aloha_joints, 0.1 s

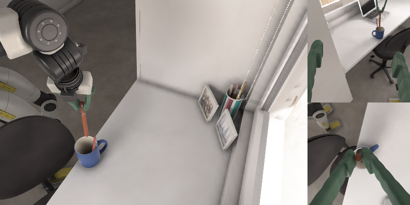R joints 111 110 -83 135 -78 19 -131, 270 -491 274, 8 33 -94, 93 -37 -5, 11. L joints 76 53 -22 130 -63 26 -111, 432 118 494, 0 -93 -37, -97 8 -21, 124. Torso joints 477. Camera 270 -1022 811, 28 63 -73, 93 -38 3
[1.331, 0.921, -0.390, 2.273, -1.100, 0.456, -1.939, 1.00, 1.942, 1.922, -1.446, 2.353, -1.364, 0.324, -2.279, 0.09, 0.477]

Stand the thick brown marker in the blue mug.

[1.335, 0.921, -0.389, 2.274, -1.101, 0.457, -1.936, 1.00, 1.901, 1.924, -1.444, 2.357, -1.330, 0.299, -2.280, 0.00, 0.476]
